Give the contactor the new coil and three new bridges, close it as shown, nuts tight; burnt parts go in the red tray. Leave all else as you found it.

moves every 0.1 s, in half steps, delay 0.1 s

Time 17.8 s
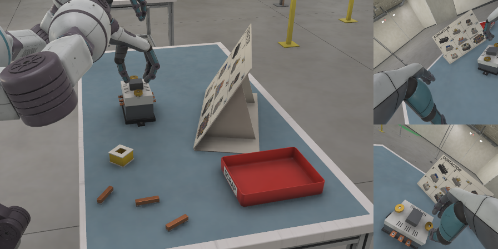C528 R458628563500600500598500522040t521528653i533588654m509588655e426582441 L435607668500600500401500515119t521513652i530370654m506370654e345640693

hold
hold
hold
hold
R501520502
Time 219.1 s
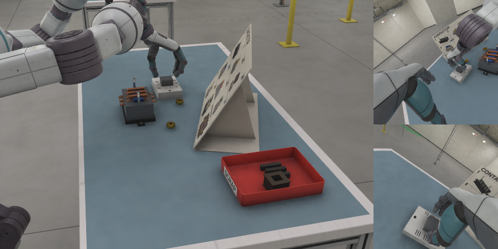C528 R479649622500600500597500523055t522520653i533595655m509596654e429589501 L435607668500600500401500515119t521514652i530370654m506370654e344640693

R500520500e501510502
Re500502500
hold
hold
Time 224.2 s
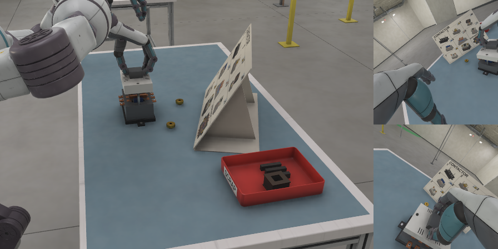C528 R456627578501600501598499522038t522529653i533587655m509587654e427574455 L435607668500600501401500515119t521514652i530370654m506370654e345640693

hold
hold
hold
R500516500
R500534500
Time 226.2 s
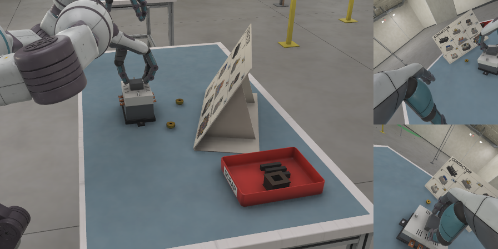C528 R456633578501600501598499522042t522526653i533589655m509589655e428577455 L435607668500600501401500515119t521514652i530370654m506370654e344640693

R530464514i500506500m500506500
R542478519e500488521
R545492520
R537496516
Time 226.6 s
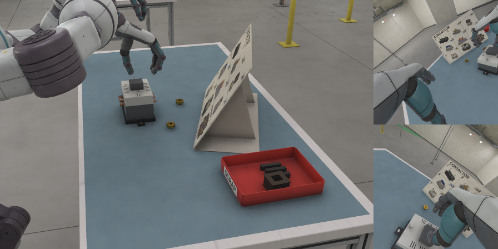C528 R463627581501600500598499522054t521521653i533595655m509595655e428575458 L435607668500600501401500515119t521514652i530370654m506370654e344640693

R521498509
hold
hold
hold
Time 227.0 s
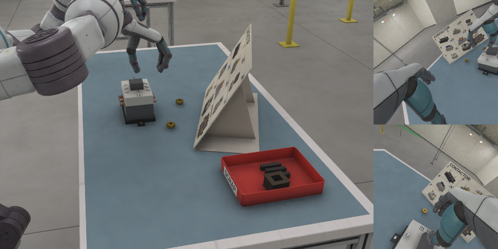C528 R466626582501600501598499522055t521520653i533596655m509596655e428575460 L435607668500600501401500515119t521514652i530370654m506370654e345640693

hold
R515502506500494500500t500505501i500496500m500496500
R532502513500488500500t500506501i500494500m500495500
R552506522500480500500t500506500m500495500
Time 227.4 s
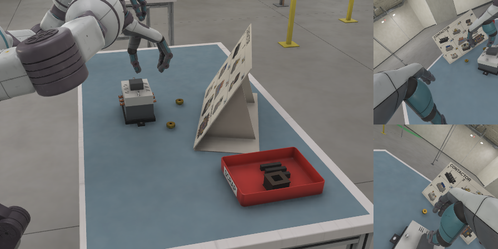C528 R468626583501600501597499524051t522522653i533594655m509594655e428575460 L435607668500600501401500515119t521514652i530370654m506370654e345640693

R564512530500474500500t500502500i500499500m500499500e508526516
R568526532500472500500t500508498i500496499m500496499e511534522
R567542530500472500500t500501500i500498500m500498500e512544521
R557562525500476500500t500504499i500497499m500497499e513556518
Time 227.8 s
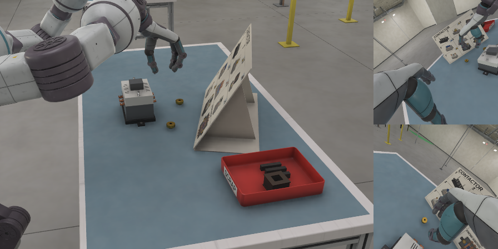C528 R480630589500600500591500541039t522529653i533589654m509589654e430580464 L435607668500600501401500515119t521514652i530370654m506370654e344640693

R549574521503480500500t501510498i500494499m500495499e513558518
R537572516503486500500t500499500i501500500m501500500e509552511
R527564511502490499500i500502501m500501501e506542508
R514550507502494499500e505532506
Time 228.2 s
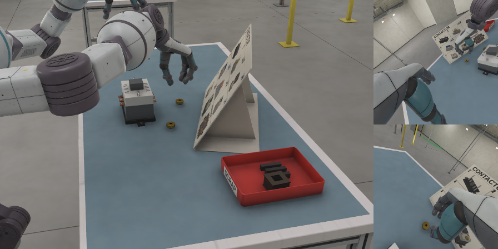C528 R490644593499600500585501552032t522533652i534586654m509586654e432591468 L435607668500600501401500515119t521514652i530370654m506370654e344640693

R504540505e503524500
R500524500
hold
R500502500
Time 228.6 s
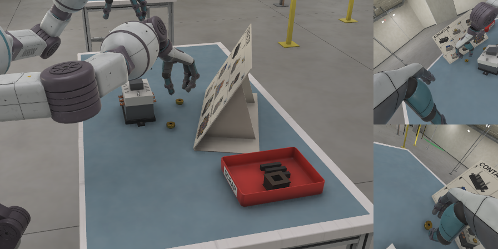C528 R491651593500600500584500554039t521529653i533588655m509588655e433596468 L435607668500600501401500515119t521514652i530370654m506370654e345640693

hold
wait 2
R501518504
R499536508
R499550508
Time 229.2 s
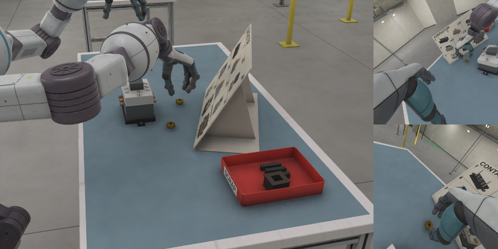C528 R491653594500600500584500554039t521529653i533588655m509588655e433597469 L435606668500600501401500515119t521514652i530370654m506370654e345640693

R501546504
R500538500e501516502
R500526497
hold
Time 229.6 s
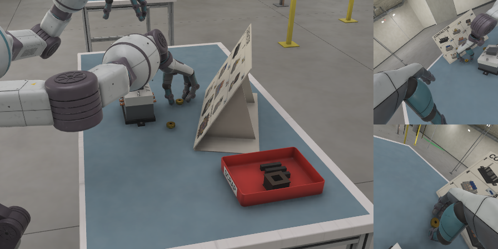C528 R491662595499600500584500554039t521529653i533588655m509588655e434602470 L435607668500600501401500515119t521514652i530370654m506370654e344640693

R500504500
hold
Rt500499501
hold
R500502500t500503500i500496500m500496500
R500502500t500505500i500494500m500495500
R500500500t500505500i500494500m500495500
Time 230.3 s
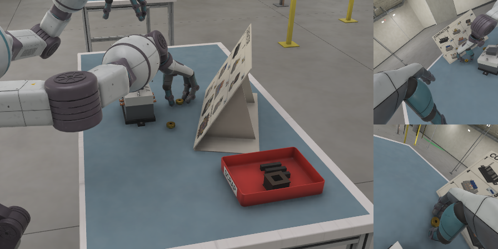C528 R491662594499600500584500554036t521529653i533586655m509586655e434602470 L435607668500600501401500515119t521514652i530370654m506370654e344640693

Rt500505500i500494500m500495500
Rt500505500i500494500m500495500
Rt500505500i500494500m500495500
Rt500505500i500494500m500495500
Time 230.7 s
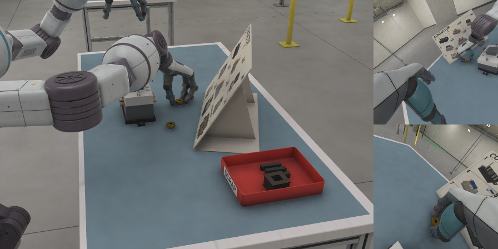C528 R491662594500600500584500554024t521535653i533578655m509580655e434602469 L435607668500600501401500515119t521514652i530370654m506370654e344640693

Rt500505500i500494500m500494500
Rt500503499i500498499m500499499
Rt500508498i499497498m500497498
Rt501512496i499496498m500496497
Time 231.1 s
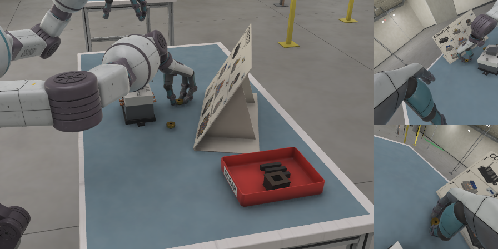C528 R491662594500600500584500554020t521536654i534575655m509577655e434602469 L435607668500600501401500515119t521514652i530370654m506370654e344640693

Rt501513496i499495498
Rt501513497i499494499m500494498
Rt501512497i499494498
R500494500
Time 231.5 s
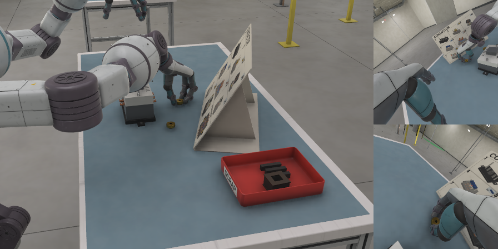C528 R491662594500600500584500554018t521538653i533575655m509578655e434602469 L435607668500600501401500515119t521514652i530370654m506370654e344640693

R500484500
R499466498
R494448492500498500500
R483432483e496460480
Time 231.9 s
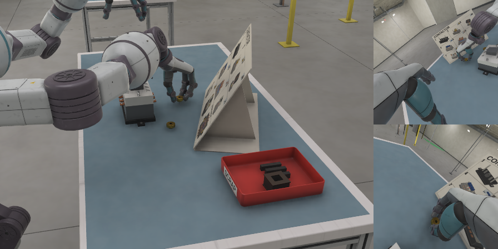C528 R491658594500600500584500554018t521538653i533575654m509578655e433601469 L435607668500600501401500515119t521514652i530370654m506370654e344640693

R468424472500496500500e493452464
R459418461500494500500e490450451
R453414453498494501500e488454445
R457416455498494501500e486452449
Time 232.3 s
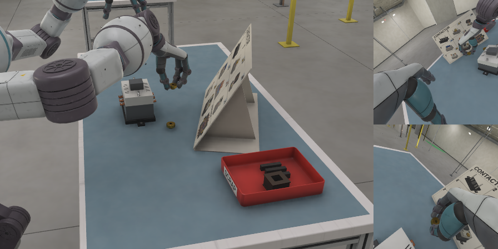C528 R484642588500600500583499556018t521538653i533575654m509578655e432592462 L435607668500600500401500515119t521514652i530370654m506370654e344640693

R461430462
R466448469498496501500
R467470467498496501500
R458486459500494503500
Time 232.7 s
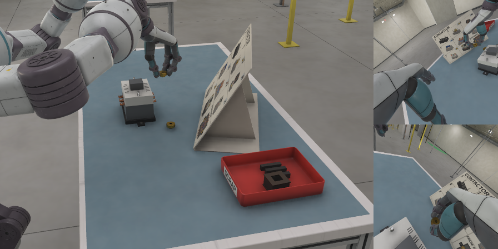C528 R476629581501600500581500559018t521538653i533575654m509578655e430584453 L435607668500600500401500515119t521514652i530370654m506370654e345640693

R447494446501492502500e483496433
R439498439500492500500
R439498439498492501500
R449504451500494503500
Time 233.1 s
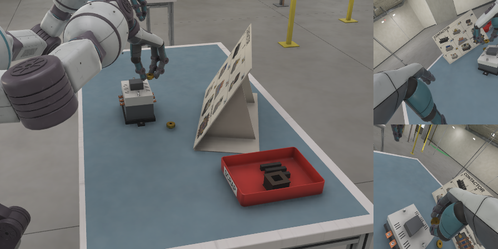C528 R466628570501600500578499563018t521538653i533575654m509578655e426583440 L435607668500600500401500515119t521514652i530370654m506370654e345640693

R463514466500496503500
R479526481
R491534492498498501500
R499528498
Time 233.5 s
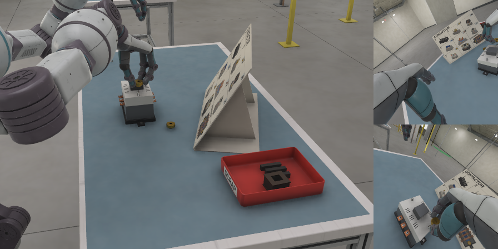C528 R459631563500600500576500565018t521538653i533575654m509578655e424585431 L435607668500600500401500515119t521514652i530370654m506370654e345640693

R500516500e500500500
hold
hold
hold
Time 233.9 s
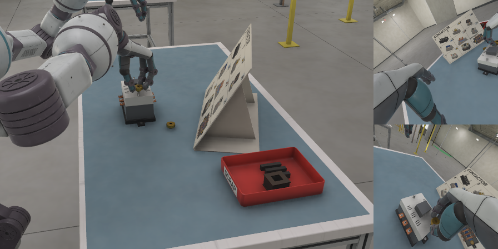C528 R459634563500600500576500565018t521538653i533575654m509578655e424587431 L435607668500600501401500515119t521514652i530370654m506370654e345640693

Rt502512497m499493497
hold
hold
hold
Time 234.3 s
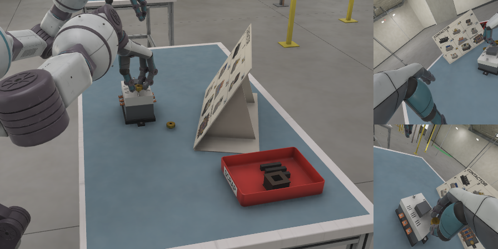C528 R459634563500600500576500565018t522538653i533575654m509577654e424587431 L435607668500600501401500515119t521514652i530370654m506370654e345640693

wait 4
R499502498
R499506498
R499508498
R500510500500502500500
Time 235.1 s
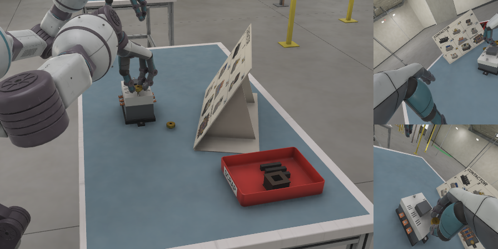C528 R459635563500600500576500565018t522538653i533575654m509577654e424587431 L435607668500600501401500515119t521514652i530370654m506370654e345640693

R500512500500516500500
R500512500500530500500
R500508503500538500500
R500506503500540500500
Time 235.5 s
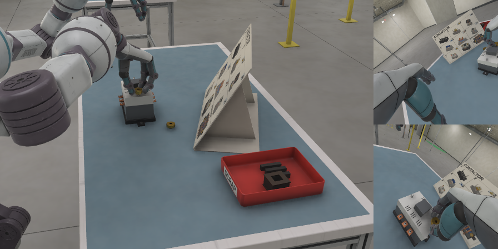C528 R459637563500600500584500554018t522538653i534575654m509577654e424587432 L435607668500600501401500515119t521514652i530370654m506370654e345640693

R500504500500540500500e506476532
R500502500500540500500
R501502502499540498500
R500502500499540498500
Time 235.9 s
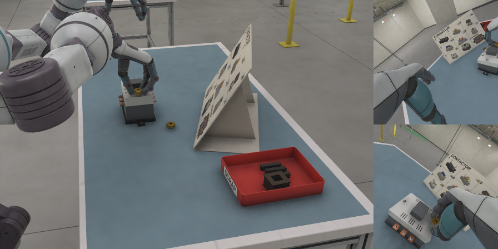C528 R459637563500600501596500529018t521538653i533575654m509577654e426583438 L435606668500600501401500515119t521514652i530370654m506370654e344640693

R500502500497538500500
R500502500498536501500e505480537
R500502500498524501500
hold
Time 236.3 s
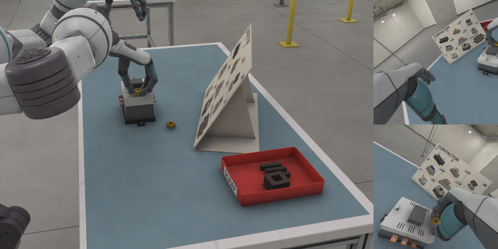C528 R459637563500600501600500503018t522538653i534575654m509577654e427580445 L435607668500600501401500515119t521514652i530370654m506370654e344640693

hold
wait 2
Rt501506499i500497500m500497499
R500500500500498500500t500499500i500499500m500499500
R500500500500488500500i500501500m500501500
